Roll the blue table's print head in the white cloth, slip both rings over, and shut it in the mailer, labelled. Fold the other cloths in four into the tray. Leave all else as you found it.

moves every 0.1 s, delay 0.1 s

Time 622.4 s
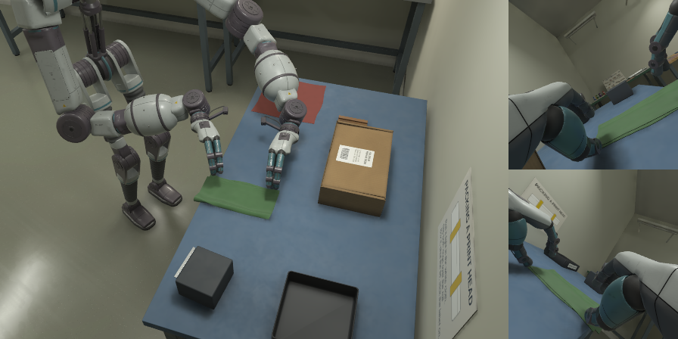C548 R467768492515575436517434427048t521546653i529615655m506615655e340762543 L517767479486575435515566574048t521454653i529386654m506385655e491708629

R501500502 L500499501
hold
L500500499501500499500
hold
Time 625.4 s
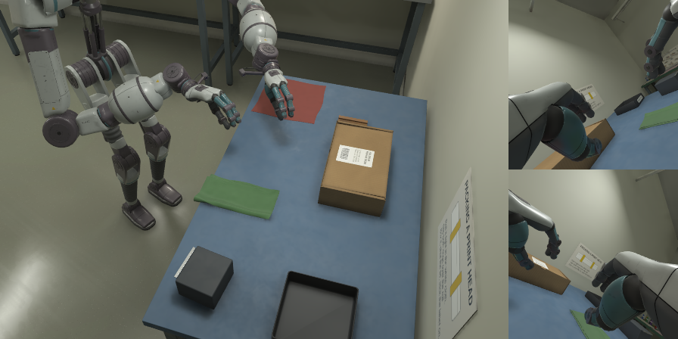C548 R478746525552569450550428452048t521546653i529615655m506615655e330759531 L524744540526570433475572565048t521454653i529386654m506385655e483714705

R508489528499483499500e494491482 L504490557498483499500
R508492528499483499500e496491482 L502494557498483499500
R508493528499483498500e496490481 L501494555498483499500
R508499528499483499500 L497500554499482499500
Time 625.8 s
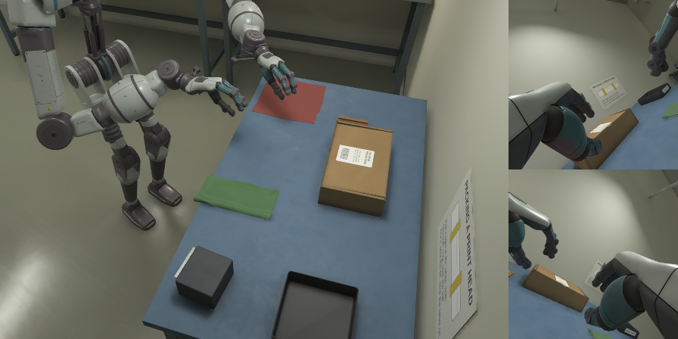C548 R482742537564567462558426466048t521546653i529615655m506615655e328755524 L526740563542568439462574556048t521454653i529386654m506385655e470717723

R508502528500482499500 L493504551499482499500e465506533
R507508528500482499500 L488509550499482499500e465507530
R507510528500482499500 L486512548500482499500
R507514529500482499500 L483516547500481499500
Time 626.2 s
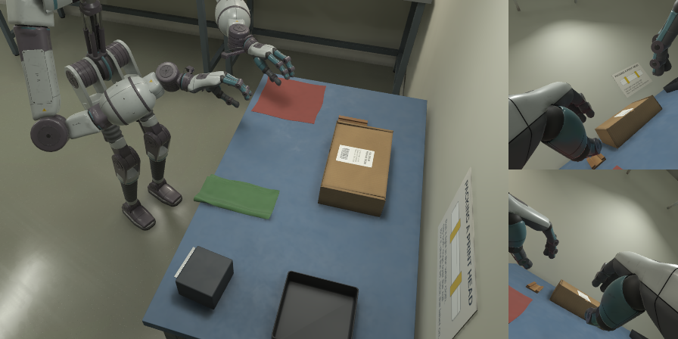C548 R485744549572566478564425481048t521546653i529615655m506615655e327752518 L522742584555567450451575545048t521454653i529386654m506385655e456719736

R508512529500482499500 L484514547500481499500e461511519
R508513529501482499500 L483516547500481499500e461510518
R508513528501482499500 L484515547500482499500e462509516
R508515529501482500500 L483517546500482499500e461511514
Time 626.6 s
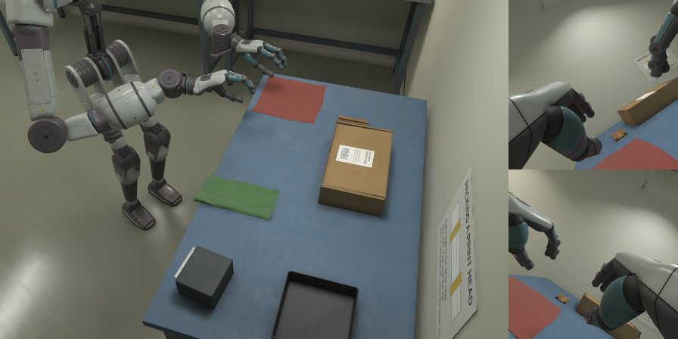C548 R489749562576565496565424497048t521546653i529615655m506615655e328748513 L516746603567565464442576530048t521454653i529386654m506385655e441722744

R508514528500482500500 L484516546501482499500e461510512
R507514527500484499500 L485516543501483499500e464509510
R505517524500486500500 L487520538500486500500e466508508
R503521522500490500500 L489524531500490500500e472506507
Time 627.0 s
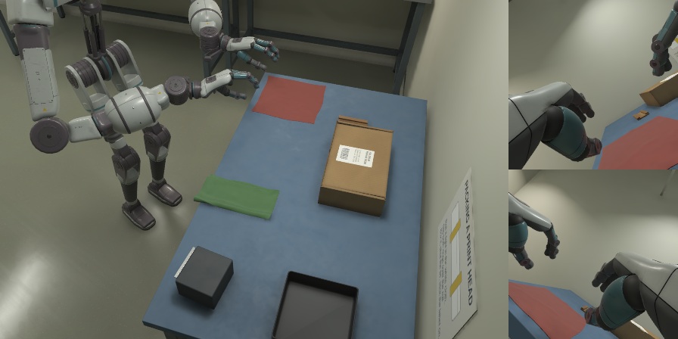C548 R491755574575565513564424511048t521546653i529615655m506615655e333746509 L510752621573565479438576517048t521454653i529386654m506385655e428724749

R503518518500493500500 L493523525500493499500e478503505
R500523516 L494524519501496500500e485501504
R499518511 L497520513e490500503
R498516508 L498516508e494500501
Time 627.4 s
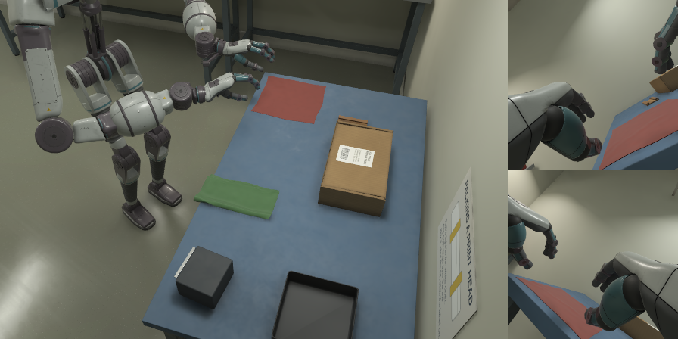C548 R491763580574565517563424515048t521546653i529615655m506615655e334749513 L508761629575564484437576513048t521454653i529386654m506385655e421724751

R499508504 L499510504e497500500
R500505502 L499506502
hold
hold
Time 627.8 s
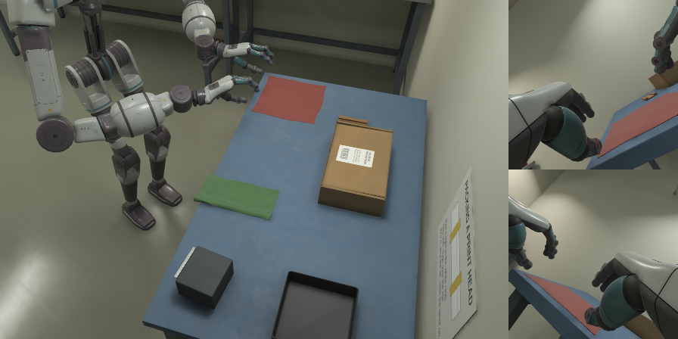C548 R491765581574564517563424515048t521546653i529615655m506615655e333751516 L507764630575564484437576513048t521454653i529386654m506385655e420724752

hold
Lt500509499i501515500m500514499
Lt498516501i502512502m499511502
Lt494531503i502507502m498507503
Lt494531502i501507502m498507503
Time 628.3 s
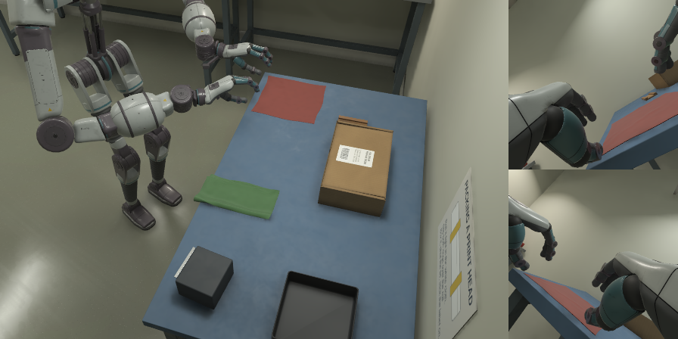C548 R491765581574565517563424515048t521546653i529615655m506615655e333751516 L507763630575565484437576513054t519471655i531397656m505396656e420724752

Lt494531498m499507502
Lt495531494i500507501m500509501
Lt496528493i500507501m501510500
Li500508501m501511500
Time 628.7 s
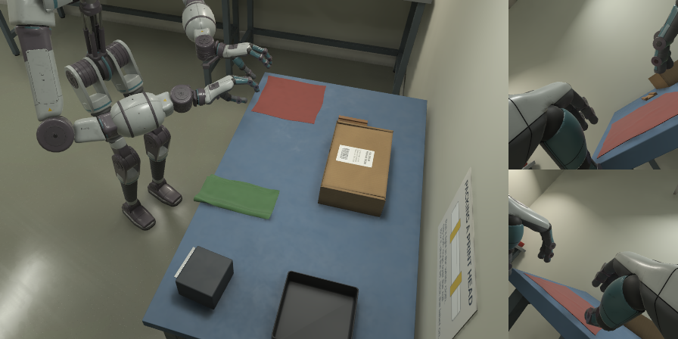C548 R491765581574565517563424515048t521546653i529615655m506615655e333751516 L507763630575565484437576513084t512510651i531405658m504406658e420724752

Lt498513496i499510500m501511500
Lt499509496i499511499m500511499
Lt499507497i499512499m500512498
Li499511498m501512497
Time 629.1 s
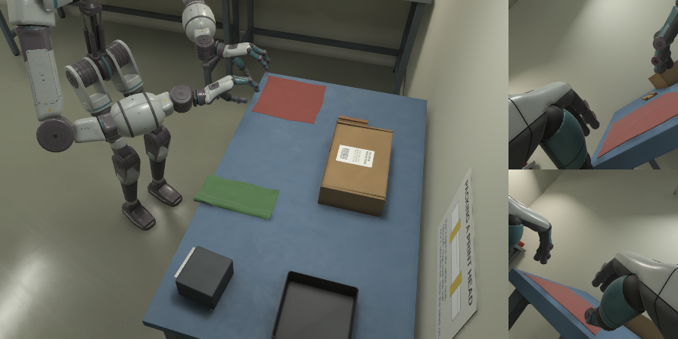C548 R491765581574565517563424515048t521546653i529615655m506615655e333751516 L507763630575565484437576513085t510525646i530418657m505420657e420724752

Li499511498m501511497
Rt500491499i500485500m500486499 Li500510498
Rt499486500i501485501m499489501 Lm500504499
Rt495470503i503493502m498493503 Li500503499
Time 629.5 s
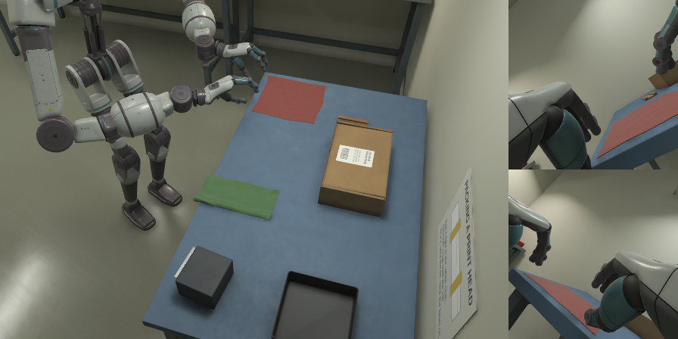C548 R491765581574565517563424515045t521539653i530603655m506605655e333751516 L507763630575565484437576513075t510526645i530431655m506431655e420724752

Rt494469502i502493502m498493503
Rt494469499i501493501m499493502
Rt495469495i500493501m500491501
Rt496473494i499493501m500491501
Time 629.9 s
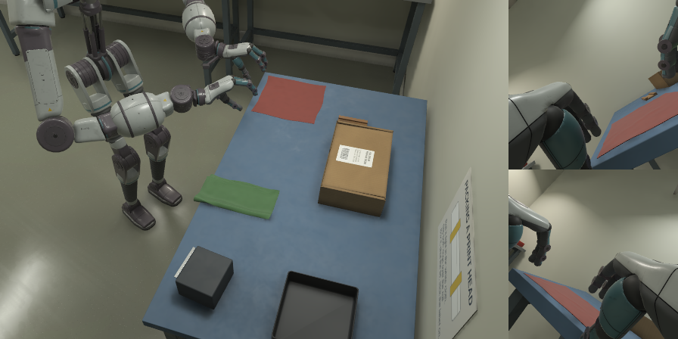C548 R491765581574565517563424515076t514501654i532596657m504597658e333751516 L507763630575565484437576513074t510526645i530432654m506432654e420724752

Rt497479494i499492500m501490500
Rt498485495i499490500m501489500
Rt499489495i500489499m501489498
Ri500490499m500489498
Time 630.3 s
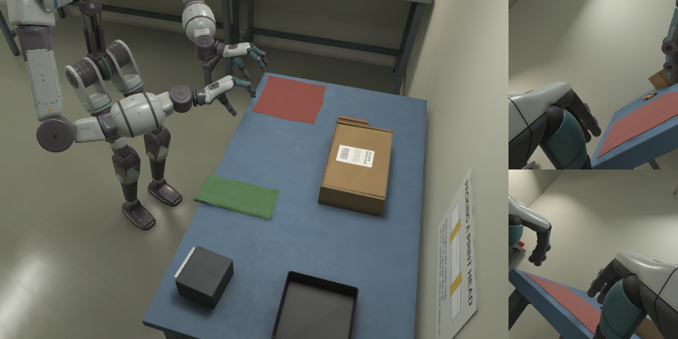C548 R491765581574565517563424515086t511478647i531585657m505584658e333751516 L507763630575565484437576513074t510526645i530432654m506432654e420724752

Ri499489499m500489498
Rt500499500i499490498m500489498
Rt500502501i499490498m501491498
R501502499t500501501 L501502499
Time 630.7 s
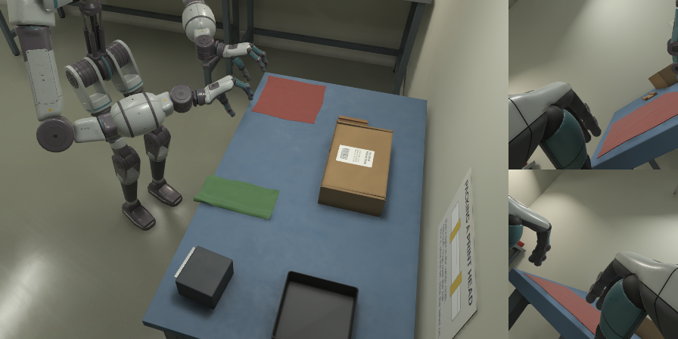C548 R491765581574565517563424515076t511475646i530572655m505570655e333751516 L507763630575565484437576513074t510526645i530432654m506432654e420724752

R503505498t500499499 L504504498
R506508498 L507506497
R508510497 L509508497
R509512496 L509509496
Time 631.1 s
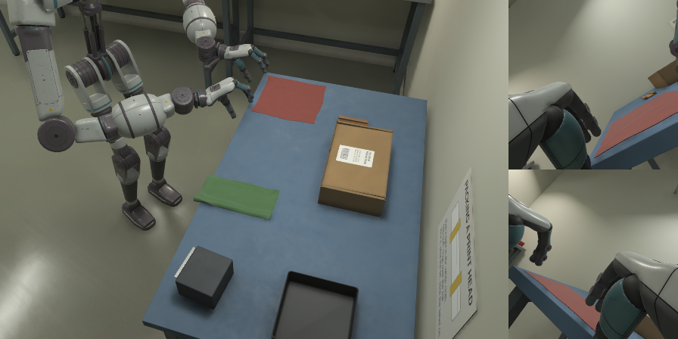C548 R493768581574565517563424515074t511474645i530569655m506568655e333752518 L510766629575565484437576513074t510526645i530432654m506432654e420726750

R508512496 L509509496
R508511497t500501501 L508509496
R507509497t500502502 L507508497
R507507497t500501501 L505507497
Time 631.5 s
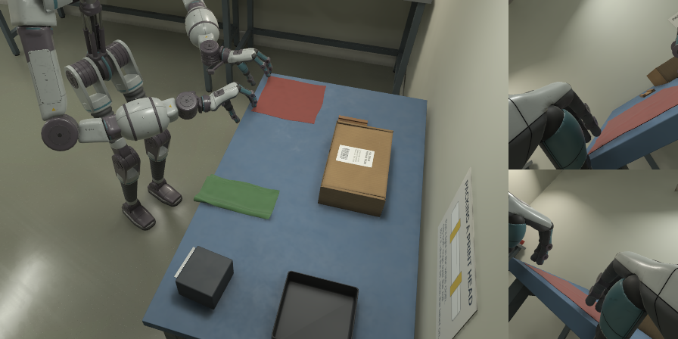C548 R496773579574565517563424515073t510475646i530568655m506568655e335754521 L513769627575564484437576513074t510526645i530432654m506432654e421729747

R506505498t500499499 L504506499
R505505499t500498499 L502506499e503501498
R504504499 L502505499
R504503499 L502505499
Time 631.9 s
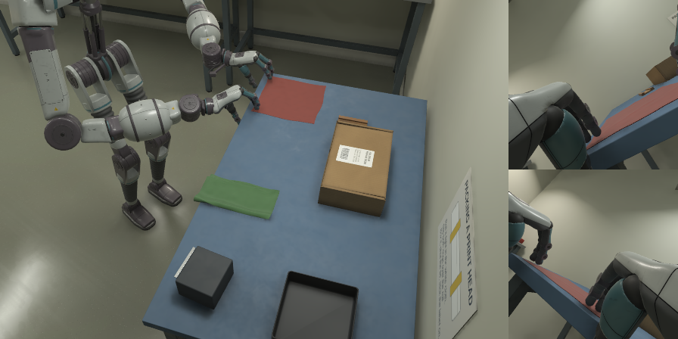C548 R499775578574565517563424515074t510474645i530568655m506568655e336754523 L514772627575564484437576513074t510526645i530432654m506432654e422730746

R505503498 L502505500
R504503499 L502504500
R503503499 L501503499
R502503499500500500500 L501503499
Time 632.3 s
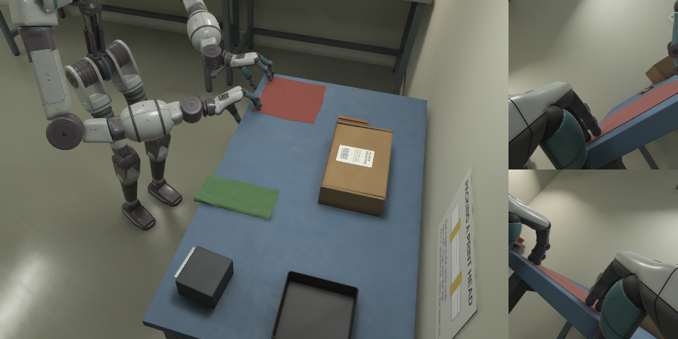C548 R500775578575564517563423515075t510473645i530569655m506569655e337755524 L515773627575564484437577513074t510526645i530432654m506431655e422730746

hold
hold
R500502500 L500502500
R498502501 L498502501
R495503502 L495502502
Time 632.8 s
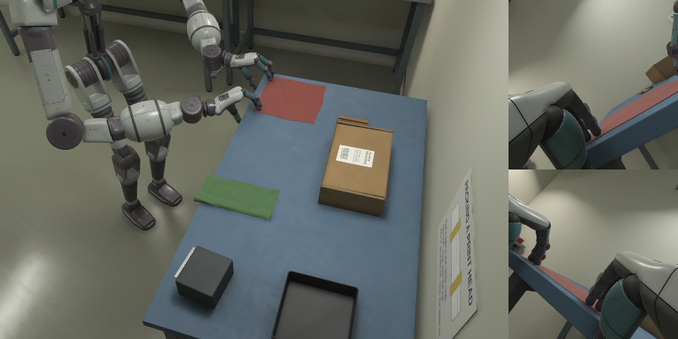C548 R500775578575564517562423515076t510473645i530569655m506570655e337755524 L515773627575564484437577513075t510526645i530431655m506430655e421730746

R492502503 L493502502
R490502503 L491501503
R490502503 L490501503
R491502503 L491502503
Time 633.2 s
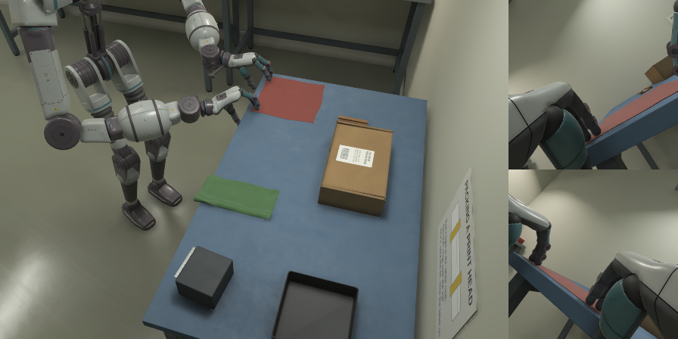C548 R497775579575564517562423515077t510473645i530570655m506571656e334756525 L512773628575564484437577513076t510526645i530430655m506430655e419730747

R491502503 L491502503
R491502502 L491502503
R490502502 L491502503e497497503
R490502503 L491502503e498497503
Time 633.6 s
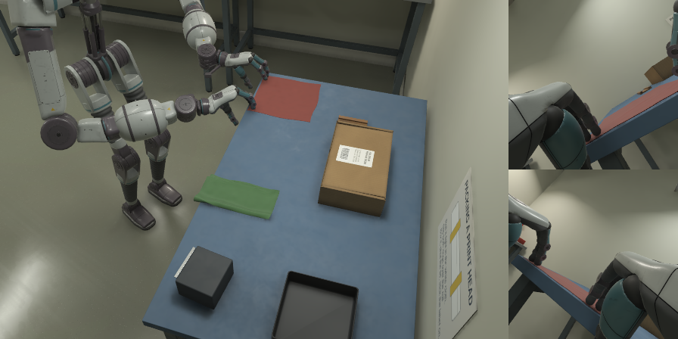C548 R493775580575564517562423515077t510473645i530570655m506571655e330756525 L508773629575564484437577513076t510526645i530430655m506429655e417729748

R491502503 L491502502
R493503503 L492502502
R494503502 L494501502
hold
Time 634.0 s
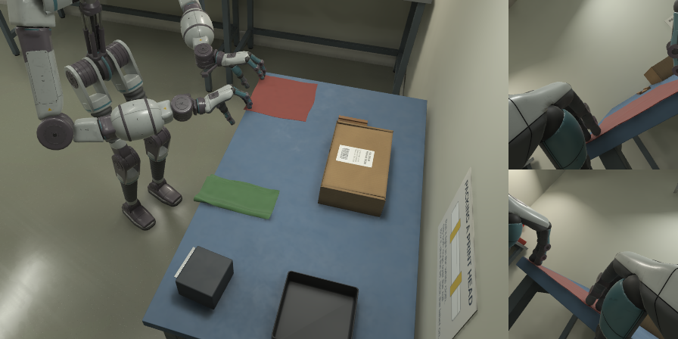C548 R490776581575564517562423515077t510473645i530570655m506571656e327756526 L505773630575564484437577513076t510526645i530430655m506429655e416728749

hold
hold
L500502500t501492504
Lt503482507
Lt504481506
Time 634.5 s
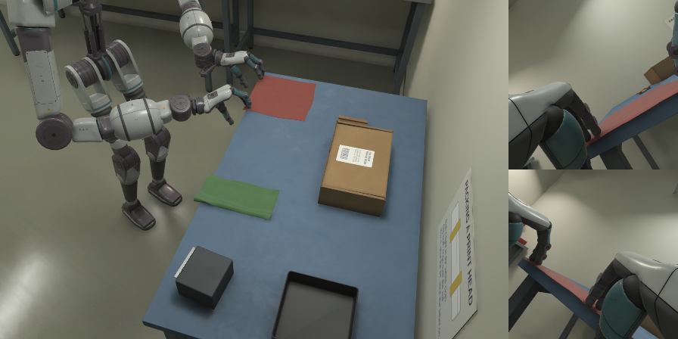C548 R489776581575564517562423515076t510473645i530569655m506572656e327756526 L504773630575564484437577513071t510522647i530431655m506430655e416728750

Lt505469507
Lt503473505
Lt503472502
Lt504472500
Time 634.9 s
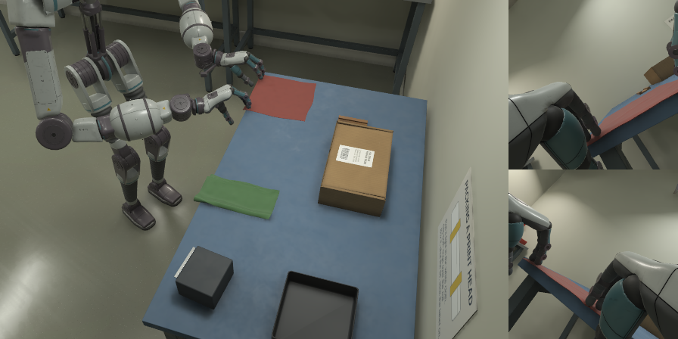C548 R489776581575564517562423515076t510473645i530569655m506572656e327756526 L504773630575564484437577513038t515489656i530431655m506430655e416728750

Lt505472498
Lt505473496
Lt505473493
Lt505475492
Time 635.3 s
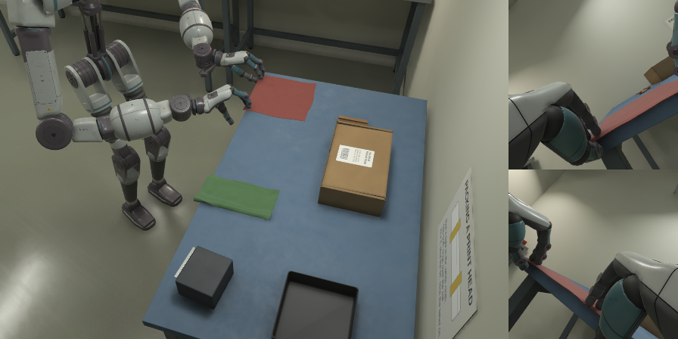C548 R489776581575564517562423515076t510473645i530569655m506572656e327756526 L504773630575564484437577513004t521455653i530431655m506430655e416728750

hold
Lt503488495
hold
Rt501512505
Rt503516506
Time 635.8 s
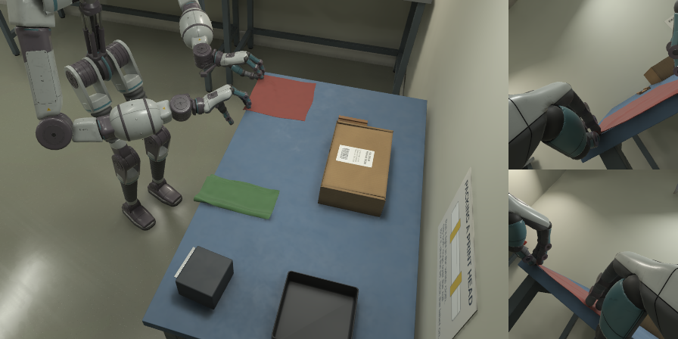C548 R489776581575564517562423515076t510474645i530569655m506572656e327756526 L504773630575564484437577513000t522443650i530427656m506429655e416728750

Rt504522507
Rt504527507
Rt503527505
Rt503528503
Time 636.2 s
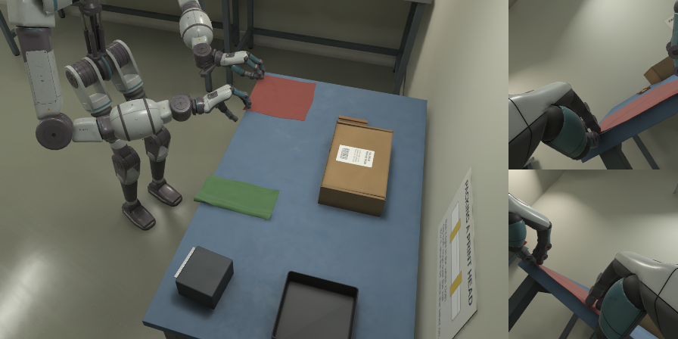C548 R489776581575564517562423515048t515502655i530569655m506572656e327756526 L504773630575564484437577513000t522443650i530427656m506429655e416728750

Rt504529500
Rt505528498
Rt505528496
Rt505527494
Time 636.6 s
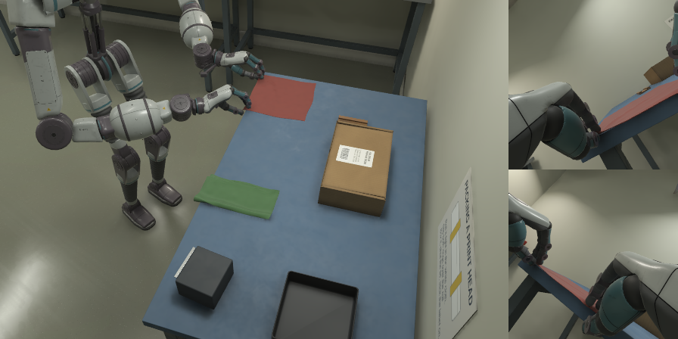C548 R489776581575564517562423515013t520537655i530569655m506572656e327756526 L504773630575564484437577513000t522443650i530427656m506429655e416728750

Rt505524492
Rt504517493
hold
Rt502511495
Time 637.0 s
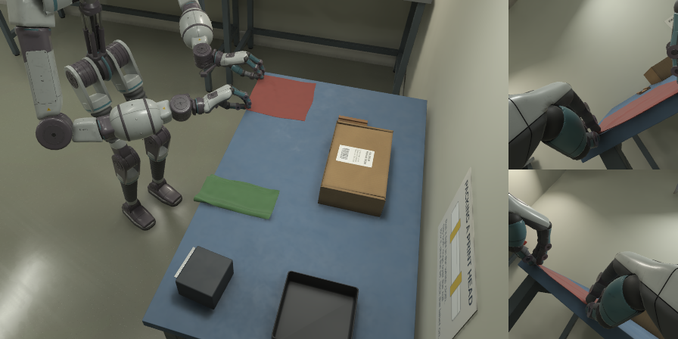C548 R489776581575564517562423515000t524557650i530574656m506572656e327756526 L504773630575564484437577513000t522443650i530427656m506429655e416728750

hold
R500500500 L501500500
R500499500 L501498500
R500496500 L500496500
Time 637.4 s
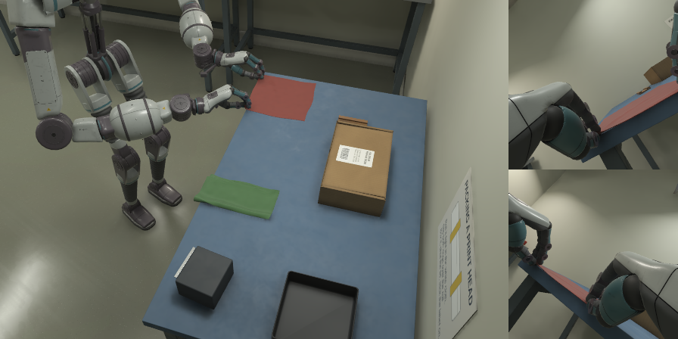C548 R489775581575564517562423515000t525561648i530573656m506572656e327756526 L505773630575564484437577513000t522443650i530427656m506430655e416728750

R499493500 L500493500
R499491500 L500491500
R499491500 L500490500
R501489500e505494490 L501489500
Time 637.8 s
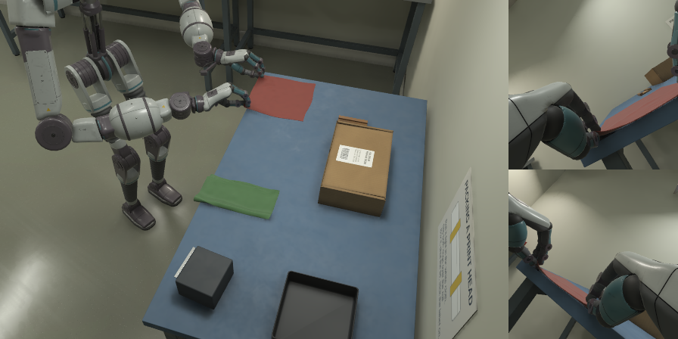C548 R489773581575564517563423515000t525561648i530573656m506569655e328755523 L505770630575564484437576513000t523443650i530427656m506431655e416727750

R503487500e507493489 L503487499500500499500
R505485499500500499500e508493489 L505485499
R505485498e508494489 L505485499500500499500
R505484498501500499500e508493489 L505484499
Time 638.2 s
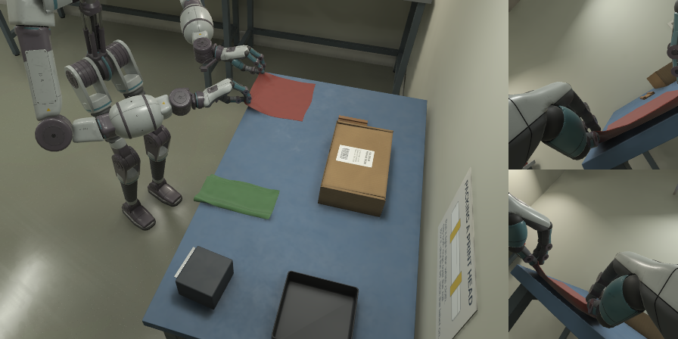C548 R490767581575564517562423515000t525561648i530574656m506569655e331752518 L506765630575564484437577513000t523443650i530427656m506431655e418726751

R505485498e508493490 L505484498500500499500
R504487498500500499500e507494492 L504487498
R503492499e505497495 L503492499
R501496500
